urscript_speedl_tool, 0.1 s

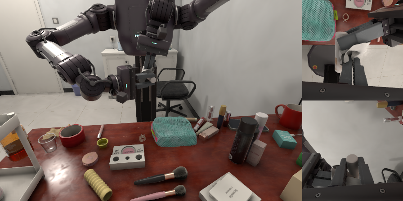R 0 179 528, 87 3 49, -4 100 0, 20. L -17 159 567, -25 97 -2, -97 -25 -9, 3. Base. Camera 428, 0 45 89, 100 1 0

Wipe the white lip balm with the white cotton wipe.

speedl(in_tool([-0.013, -0.005, 0.002, 0.00, 0.00, 0.00]), a=5) # right
rq_move(255) # right
speedl(in_tool([-0.080, -0.092, 0.004, 0.00, 0.00, 0.00]), a=5) # left
rq_move(242) # left
set_base([0.000, 0.000, 0.00])
